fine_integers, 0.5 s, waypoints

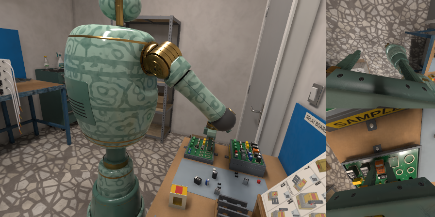R 430 -309 41, 0 -1 -100, -94 -35 0, 26. L 365 436 439, 0 -1 -100, 0 -100 1, 110. Base. Camera -448 -634 554, 74 59 -32, 64 -77 7
43011,-30863,4142,25809,-17844,64,2578,36497,43625,43917,31329,15,-69,11000,0,0,0

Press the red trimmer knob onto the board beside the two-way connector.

39956,-36007,12363,25962,-17686,88,2578,36461,43693,43917,31414,17,-5,11000,8,1,8
